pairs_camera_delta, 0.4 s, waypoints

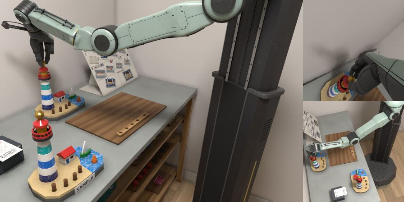R -505 -185 1154, -7 90 43, 1 -43 90, 19, tips 18 36 148, 31 75 150, 8 74 149, -13 51 68. Base. Camera 634, 6 -90 -43

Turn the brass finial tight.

position x=+1 y=+0 z=+2 rotation rx=+1.7 ry=-25.0 rz=-12.0 grip=+7 thumb thumb_x=+0 thumb_y=-3 thumb_z=+0 index index_x=+0 index_y=+4 index_z=+0 middle middle_x=+0 middle_y=+5 middle_z=+0 ring ring_x=+0 ring_y=+0 ring_z=+0 | base forward=+0 left=+0 turn_left=+0.0
